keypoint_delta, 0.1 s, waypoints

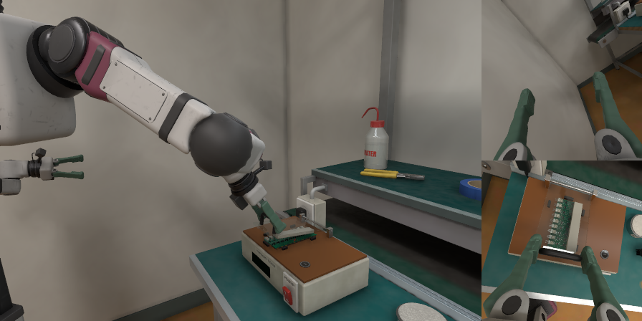R 58 307 672, 48 85 23, 44 0 -90, 68. L -621 225 1050, 88 11 47, 39 40 -83, 100. Camera 458, -1 22 98, 100 5 0

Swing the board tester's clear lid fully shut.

R497511497500500498498501507 L500500500500500500499500500
